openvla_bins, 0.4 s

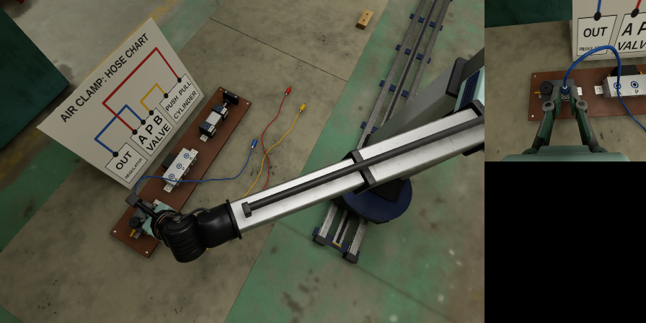R -254 134 672, -63 -7 78, 52 -78 35, 15. Base. Camera 793, 4 -36 -93

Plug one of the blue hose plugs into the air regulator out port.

126 127 130 130 127 127 1 128 128 128
